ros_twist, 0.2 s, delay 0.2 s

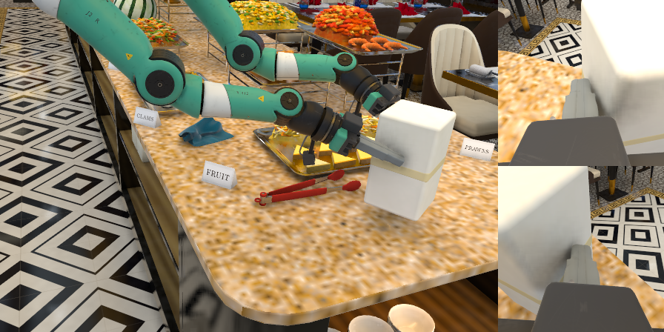R 590 109 971, 89 30 -36, 24 -95 -20, 0. L 618 250 975, 86 -33 -40, -33 -94 5, 0. Base. Camera 662 -776 1359, -36 82 -45, 90 42 5

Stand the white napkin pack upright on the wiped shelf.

right_twist: {linear: {x: 0.000, y: 0.000, z: 0.000}, angular: {x: 0.00, y: 0.00, z: 0.00}}
right_gripper: {position: 0.000}
left_twist: {linear: {x: 0.000, y: 0.000, z: 0.000}, angular: {x: 0.00, y: 0.00, z: 0.00}}
left_gripper: {position: 0.000}
cmd_vel: {linear: {x: 0.000, y: 0.000}, angular: {z: 0.00}}
